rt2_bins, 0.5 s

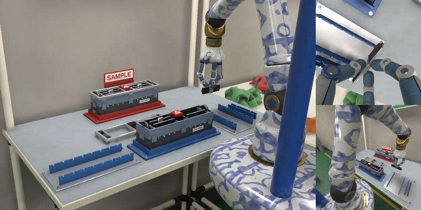R 458 -123 142, 1 0 -100, 100 -2 1, 11, tips 0 -13 147, 11 8 146, -12 7 146. Base. Camera -449 839 563, 73 -57 -37, -61 -79 2

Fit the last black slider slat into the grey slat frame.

0 92 209 149 128 128 128 255 128 128 128 129 127 128 127 129 128 128 128 128
